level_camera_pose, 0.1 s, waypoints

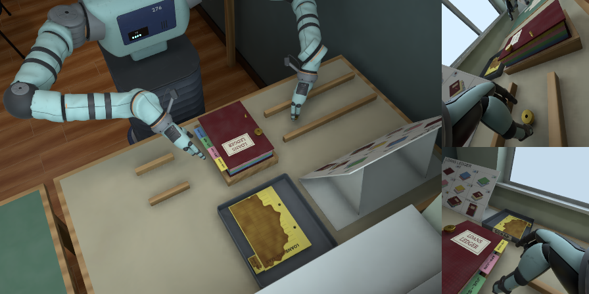R -115 903 619, 44 87 23, 46 0 -89, 51, tips 13 -4 105, 12 82 106, 5 37 62. L 203 992 810, 0 100 0, 31 0 95, 31, tips 13 -9 104, 13 -69 106, 6 -36 62. Base. Camera 1809, -4 83 56, 100 5 0
R471726405544587523546500411051t500500500i500500500m500500500 L551748452500600500531500595031t500500500i500500500m500500500 B500500500

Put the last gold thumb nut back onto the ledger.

R471726405544587523546500411050i500499500m500499500 L551750453500600500531500595025t500495500i500504500
